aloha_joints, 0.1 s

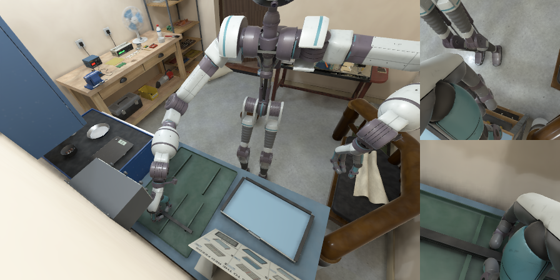R joints 45 38 -44 72 37 -45 45, 827 -316 15, 10 25 -96, 97 -24 3, 8, tips 24 38 133, 26 77 136, 9 55 92. L joints 83 88 -91 124 91 -77 -108, 413 464 209, 39 24 -89, 69 56 46, 25, tips 21 -35 153, 30 -81 155, 6 -81 155. Torso joints 565. Base. Camera 1038 142 992, -59 -33 -74, -38 92 -10
[1.441, 1.540, -1.583, 2.170, 1.587, -1.346, -1.882, 0.21, 0.021, -0.035, 0.153, 0.030, -0.081, 0.155, 0.006, -0.081, 0.155, 0.792, 0.659, -0.767, 1.261, 0.646, -0.789, 0.785, 0.06, 0.024, 0.038, 0.133, 0.026, 0.077, 0.136, 0.009, 0.055, 0.092, 0.565, 0.000, 0.000, 0.000]

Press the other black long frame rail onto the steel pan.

[1.441, 1.540, -1.583, 2.169, 1.587, -1.346, -1.882, 0.21, 0.022, -0.036, 0.153, 0.030, -0.081, 0.155, 0.005, -0.081, 0.155, 0.792, 0.659, -0.767, 1.261, 0.645, -0.789, 0.786, 0.00, 0.025, 0.043, 0.133, 0.027, 0.072, 0.136, 0.009, 0.054, 0.092, 0.565, 0.000, 0.000, 0.000]
